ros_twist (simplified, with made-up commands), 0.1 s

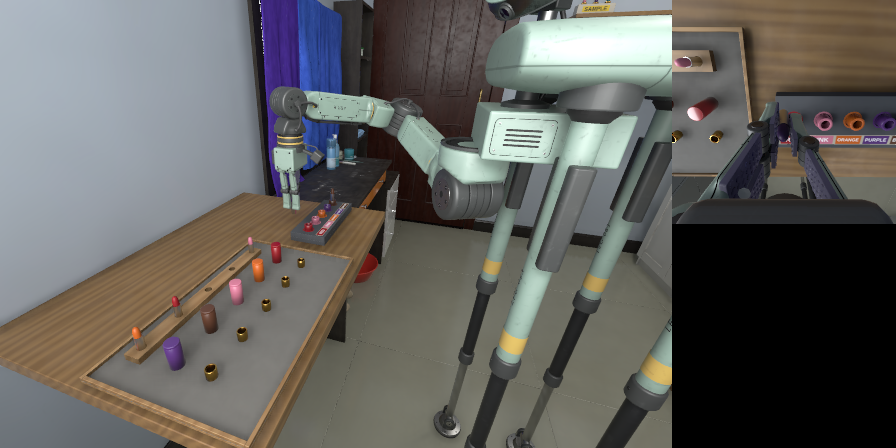R 640 -30 114, 0 0 -100, -4 -100 0, 10. Base. Camera 313 681 419, 25 -87 -43, -96 -29 1

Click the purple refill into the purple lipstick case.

twist: {linear: {x: -0.051, y: -0.234, z: -0.002}, angular: {x: 0.00, y: 0.00, z: 0.00}}
gripper: {position: 0.007}
cmd_vel: {linear: {x: 0.000, y: 0.000}, angular: {z: 0.00}}
